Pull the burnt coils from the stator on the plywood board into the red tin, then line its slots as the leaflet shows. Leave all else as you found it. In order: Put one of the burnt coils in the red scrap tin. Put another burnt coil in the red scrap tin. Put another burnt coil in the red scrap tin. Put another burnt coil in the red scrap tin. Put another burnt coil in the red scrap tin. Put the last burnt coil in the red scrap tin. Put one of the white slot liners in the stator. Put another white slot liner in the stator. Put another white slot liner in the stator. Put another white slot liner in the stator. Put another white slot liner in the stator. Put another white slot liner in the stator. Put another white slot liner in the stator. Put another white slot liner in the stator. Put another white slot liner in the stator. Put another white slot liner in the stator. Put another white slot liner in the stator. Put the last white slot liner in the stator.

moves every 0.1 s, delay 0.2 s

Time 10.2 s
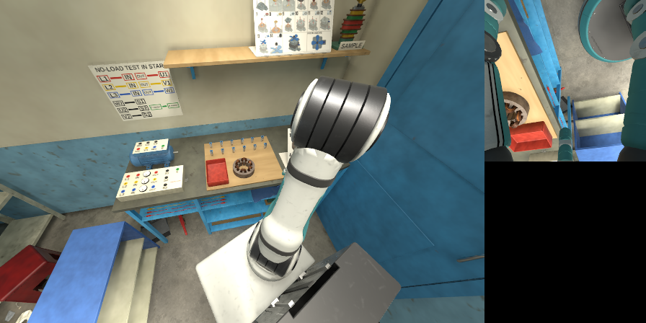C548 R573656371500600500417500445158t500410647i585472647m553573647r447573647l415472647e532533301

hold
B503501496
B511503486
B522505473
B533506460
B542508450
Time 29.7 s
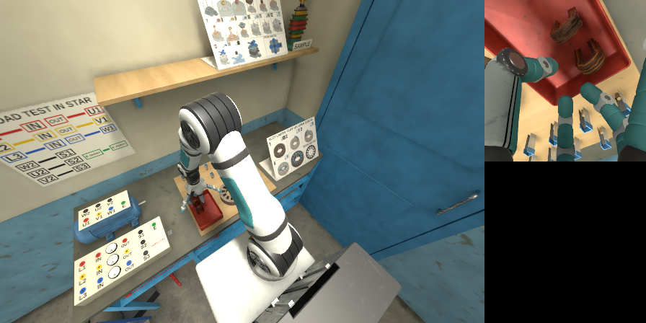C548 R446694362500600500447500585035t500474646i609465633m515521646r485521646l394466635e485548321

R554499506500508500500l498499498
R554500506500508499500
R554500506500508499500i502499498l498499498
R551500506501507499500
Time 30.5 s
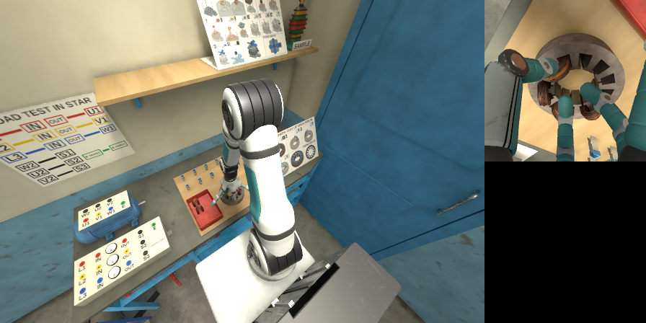C548 R487696367499600500466500594035t500475647i613463629m515521647r485521646l387463629e505542323

hold
R501499499i502499498
hold
hold
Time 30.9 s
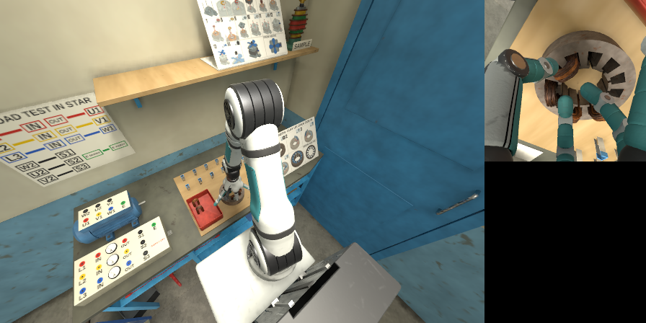C548 R489697367500600500467500595035t500475647i611464631m515521647r485521646l387463629e506543325

R501510500t500504500m498497500r502497500
R501519500t500505500m497496500r503496500
R501516500t500505500
Rt500505500m497496500r503496500
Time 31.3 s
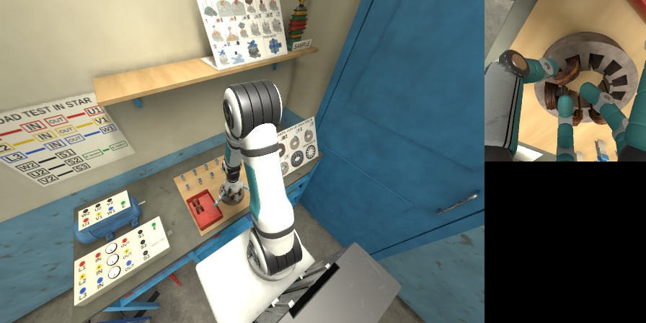C548 R489699367500600500467500595032t500476647i613463629m514520647r486520647l387463629e505544326

Rt500505500m497496500r503496500
Rt500505500m497496500r503496500
Rt500505500m497496500r503495500
Rt500505500m500499500r500499500
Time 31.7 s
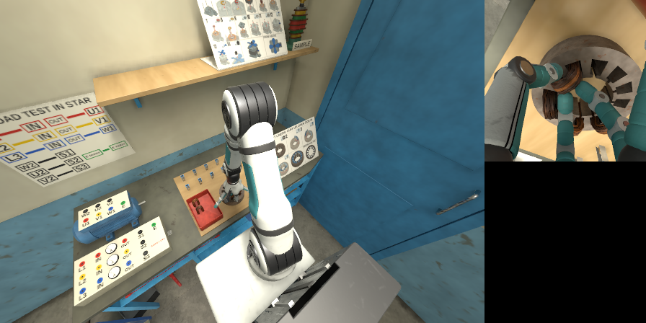C548 R489702367500600500467500595021t500483647i613463629m511515647r489516647l387463629e504546330

Rt500501499m499498499r501498499
Rt500512492i498501502m493490493r507490493l503501503
Rt500523483i495501504m486480485r514481485l506502505
Rt500529477i493502506m482475479r517475479l506502505
Ri494502505m484476480r515476480l506502505
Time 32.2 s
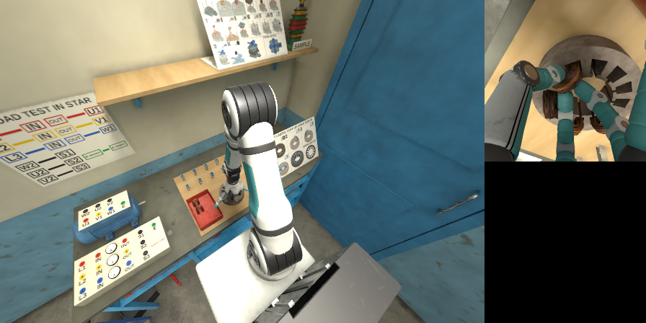C548 R489702367500600500467500595015t500487646i612464630m510514647r491514647l388464630e504546330

Ri494502505m485477481r513477482l506502505
R501497499i494502505m486477482l506502505
Rt500527479i494502505l506502504
Ri494502504m487476481r513476482l506502504
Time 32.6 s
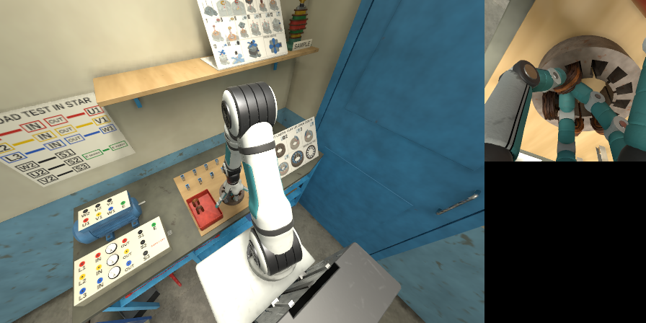C548 R489702367500600500467500595012t500488645i605466636m507513646r493513646l395466636e504546330

Ri497501502l505502503
Rr512476482l506502504
Ri497501502l506502503
R501495499
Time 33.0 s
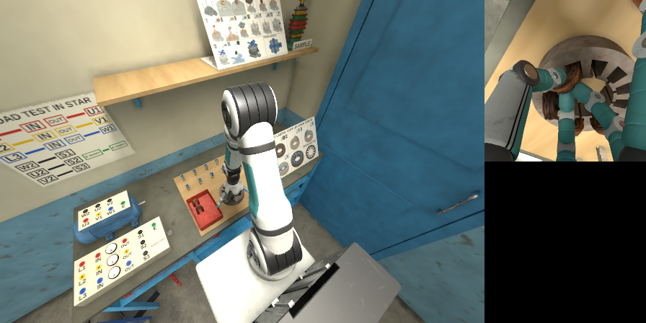C548 R489702367500600500467500595012t500488645i599468640m508513646r493513646l402468641e504546329

R501491498
R501487499m488476482l503501501
R501485500
R501478500
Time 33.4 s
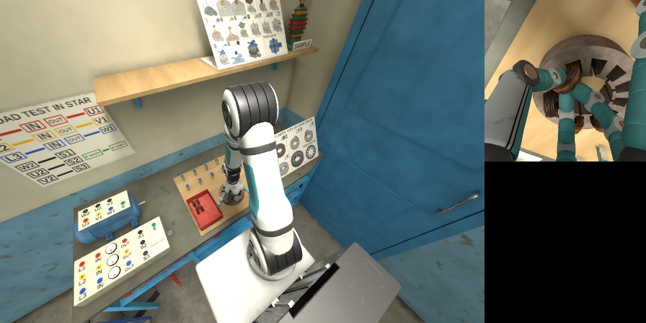C548 R489700367500600500467500595012t500488645i596469642m507513646r493513646l408470644e505544327

R500467499
R491464492500498501500m488475481r511476482l501500501
R477470482500495501500
R465482474500492500500
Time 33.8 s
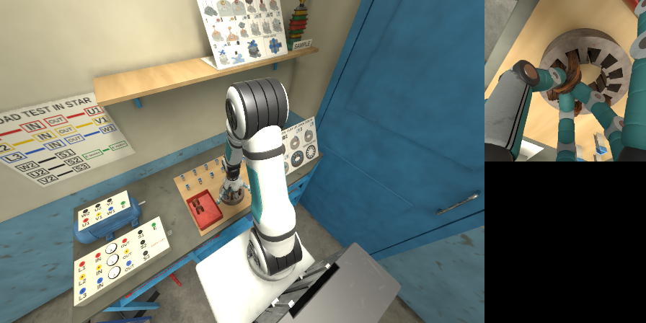C548 R488689367500600500467500594012t500487645i596469643m508513646r493513646l410471644e509538316

R459492469500491500500
R457498467499491500500
R456500467499491500500m489475481r510475482
R456501467499491501500
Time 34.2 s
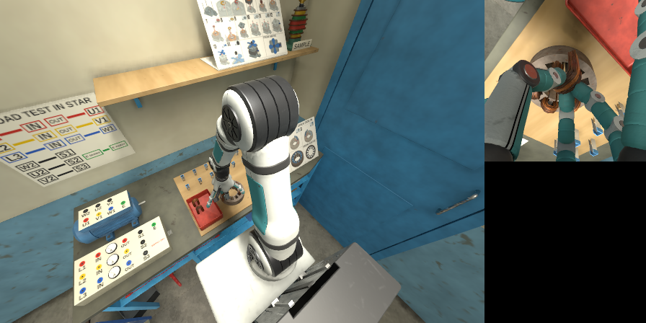C548 R473683356500600501457499590012t500487645i596469643m508513646r493513646l411471645e505536307

R457501467500491501500
R465505473500492501500
R478512483499495501500
R490513492499498501500
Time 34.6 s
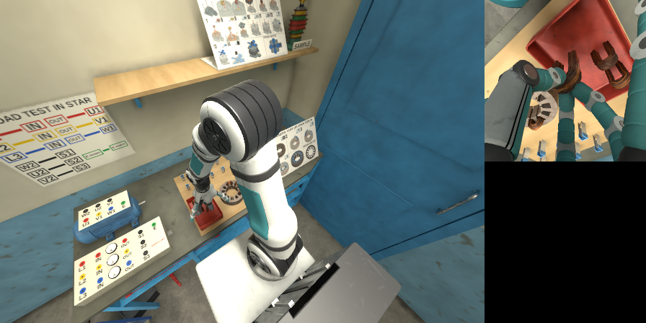C548 R457683344500600501447500585012t500487645i596469643m508513646r493513646l411471645e499536304

hold
R501501500
Rm490475482r509475482
hold
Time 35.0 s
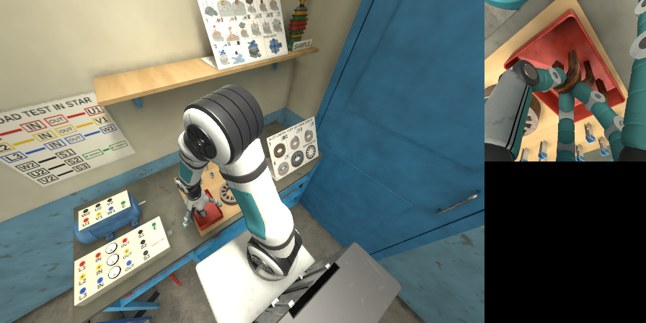C548 R450687339500600500443500582012t500487645i596469643m508513646r493513645l411471645e494539305

hold
hold
R501500500
hold
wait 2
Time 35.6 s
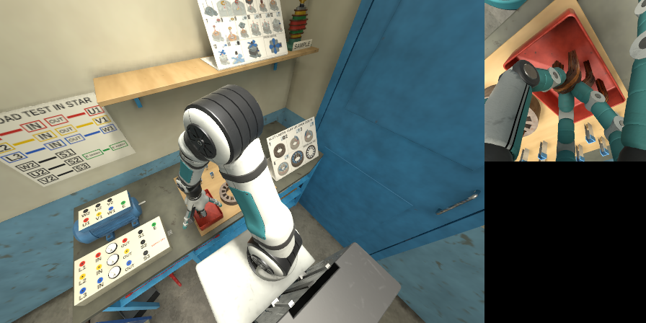C548 R450688339500600500443500582012t500487645i596469643m508512646r493512645l411471645e493539306

R502505500m491474482r508475483
R502513500
R501522500
R501527500
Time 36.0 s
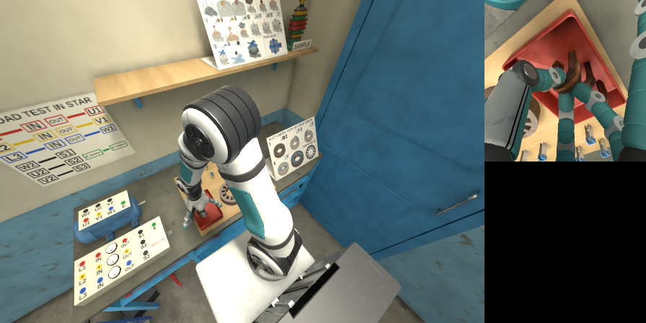C548 R450691339500600500443500582012t500487645i596469643m508512646r493512645l411471645e491540308

R502523500
R502515500
R501506499
R501501499
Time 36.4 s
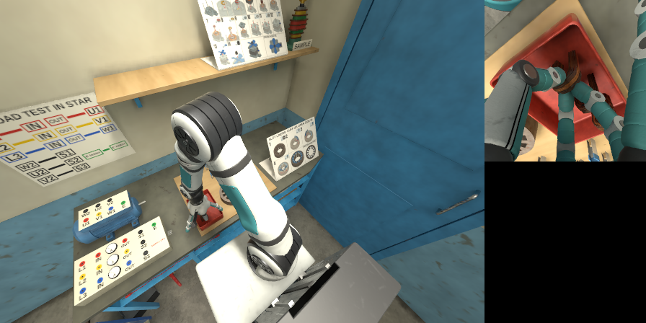C548 R451700339500600500443500582012t500487645i596469643m508512646r493512645l411471645e485545313

hold
Rt500528478m492475482r507475483
Rt500522485m491482488r509483489
R501500500t500508496m498493497r502493497
Rt500499500m501500500r499500500
R502500500r499500500
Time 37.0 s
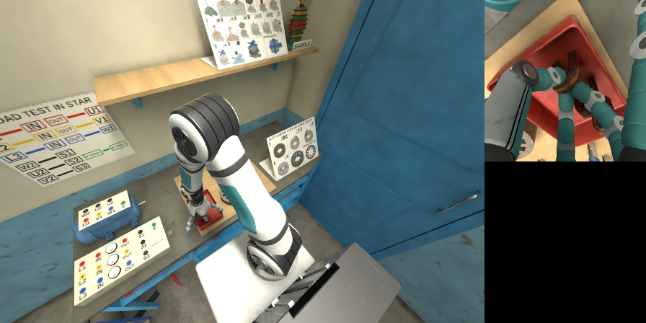C548 R450701339500600500443500582012t500487645i596469643m508512646r493513646l411471645e484545313

R502500500t500500499m501500499r499500499
R502501499t500500499m501501499r499500499
R501499499t500498499m502502499r498502499
R501493500t500493499i506498496m505506500r495506500l492498496
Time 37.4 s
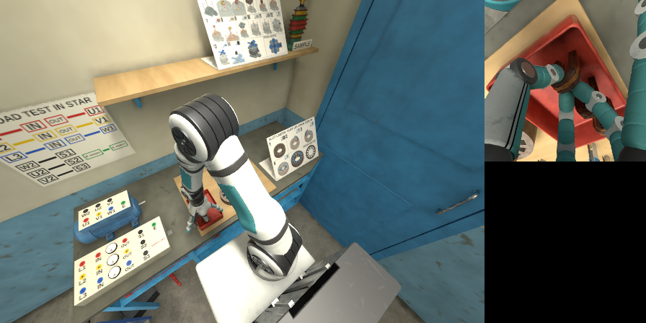C548 R450702339500600500443500582017t500484646i596469643m509514646r492514646l411471645e483546314

R502487502t500490500i509497494m506507501r493508501l487496492
R508483511500501500500t500493501i512496491r495506501l482494488
R515483521500503500500i511497491m502503501r497503501l485495489
R522488535500506500500i508498493l489496492
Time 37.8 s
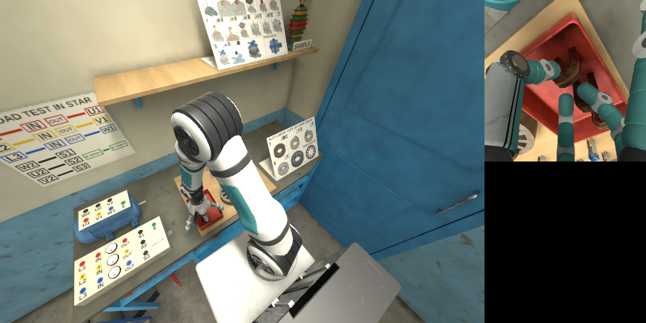C548 R452697341500600500443500582033t500475646i604466637m514520646r486520646l400468639e487543312

R528495545500507500500i507498494l493498494
R530499549500507500500i506498494
R530500549500508500500i504498496
R530500549500508499500i503499497
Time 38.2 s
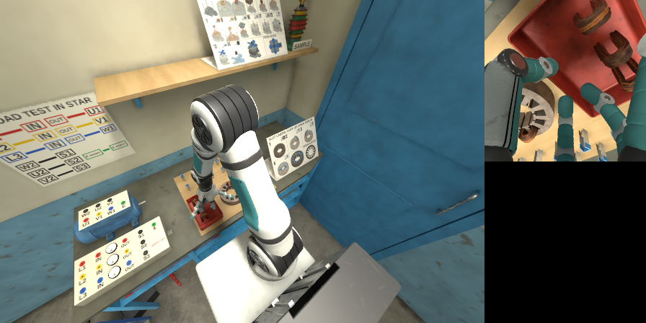C548 R460694356499600500450500587035t500475646i609465632m515521647r485521646l389464631e493543316

R531499549501508499500
R531499549501508499500
R529500546501507500500i503499497
R523504536501505500500
